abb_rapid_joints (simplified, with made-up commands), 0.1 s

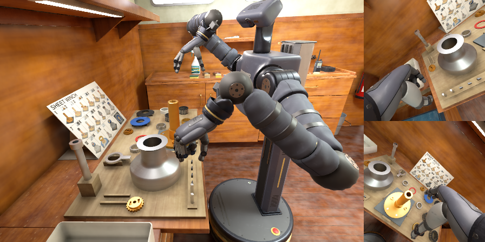R joints 131 19 -82 115 98 -97 98, 373 12 355, 0 0 -100, 100 0 0, 96, tips 15 -12 123, 21 106 124, 4 106 125, -13 107 122, -28 104 102. L joints -1 66 34 121 72 -94 14, 419 444 196, 0 0 -100, -100 5 0, 24, tips 15 -18 125, 15 -72 126, 6 -43 74, -10 -40 66, -21 -39 59. Torso joints 639. Base. Camera 454 867 510, -4 -90 -43, -100 6 -4
T_ROB_R: MoveAbsJ [131.0,18.6,-81.8,115.4,97.6,-96.8,97.5], v10, fine, tool0;
T_ROB_R: g_MoveTo 96.0;
T_ROB_R: Set_thumb [14.9,-12.0,123.1];
T_ROB_R: Set_index [21.1,105.6,124.2];
T_ROB_R: Set_middle [3.9,106.3,125.3];
T_ROB_R: Set_ring [-12.6,106.7,121.6];
T_ROB_R: Set_little [-28.2,104.4,102.2];
T_ROB_L: MoveAbsJ [-0.8,65.8,34.3,121.2,72.4,-94.2,13.7], v10, fine, tool0;
T_ROB_L: g_MoveTo 24.3;
T_ROB_L: Set_thumb [15.1,-18.1,124.9];
T_ROB_L: Set_index [15.2,-71.7,125.7];
T_ROB_L: Set_middle [6.2,-43.2,74.4];
T_ROB_L: Set_ring [-9.8,-39.9,65.9];
T_ROB_L: Set_little [-21.2,-39.2,59.5];
Set_torso [638.7];
Set_base [0.0,0.0,0.0];

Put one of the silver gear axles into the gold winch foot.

T_ROB_L: MoveAbsJ [-4.6,60.7,34.5,122.0,68.4,-91.9,10.0], v300, fine, tool0;
T_ROB_L: g_MoveTo 20.2;
T_ROB_L: Set_thumb [15.1,-22.1,123.9];
T_ROB_L: Set_index [15.3,-63.7,124.7];
T_ROB_L: Set_middle [6.2,-43.2,73.4];
T_ROB_L: Set_ring [-9.8,-39.9,64.9];
T_ROB_L: Set_little [-21.2,-39.2,58.5];
